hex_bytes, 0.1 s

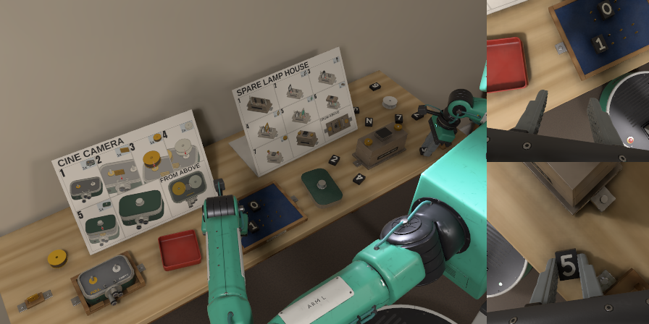R 590 1275 1254, -26 96 1, 3 0 100, 25. L -63 1148 823, 2 93 36, 100 -1 -5, 52. Base. Camera 1298, -1 73 69, 100 2 0

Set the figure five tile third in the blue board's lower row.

8C67747EE7E4800867D2C800800800800800800881800800800
